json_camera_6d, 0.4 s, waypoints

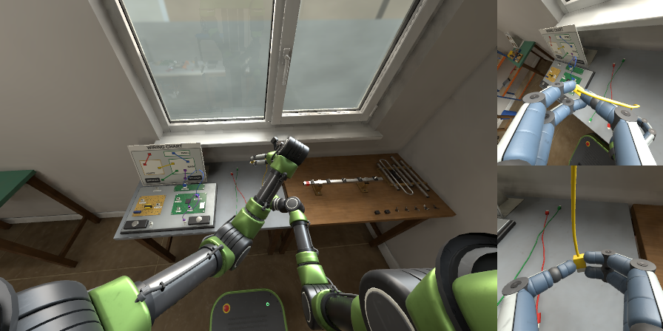R 87 158 944, -24 -21 95, 95 -26 18, 9, tips 0 -14 129, 12 13 130, -12 13 130. L 30 -14 728, -71 12 69, 70 4 72, 0, tips 0 8 143, 12 -14 148, -12 4 141. Base. Camera 1668, 0 -67 -74
{"right": {"position": [0.087, 0.158, 0.944], "rotation": [-0.210, -0.942, -0.260, 0.949, -0.261, 0.179], "gripper": 0.009, "thumb": [0.000, -0.014, 0.129], "index": [0.012, 0.013, 0.130], "middle": [-0.012, 0.013, 0.130]}, "left": {"position": [0.030, -0.014, 0.728], "rotation": [-0.056, -0.992, 0.115, 0.697, 0.044, 0.716], "gripper": 0.000, "thumb": [0.000, 0.008, 0.143], "index": [0.012, -0.014, 0.148], "middle": [-0.012, 0.004, 0.141]}, "base": [0.000, 0.000, 0.000]}

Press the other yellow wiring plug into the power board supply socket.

{"right": {"position": [0.081, 0.157, 0.945], "rotation": [-0.189, -0.949, -0.252, 0.945, -0.245, 0.216], "gripper": 0.000, "thumb": [0.000, -0.009, 0.126], "index": [0.012, 0.009, 0.128], "middle": [-0.012, 0.010, 0.129]}, "left": {"position": [0.035, -0.017, 0.725], "rotation": [-0.047, -0.993, 0.108, 0.696, 0.046, 0.717], "gripper": 0.000, "thumb": [0.000, -0.018, 0.126], "index": [0.012, 0.015, 0.133], "middle": [-0.012, 0.014, 0.134]}, "base": [0.000, 0.000, 0.000]}
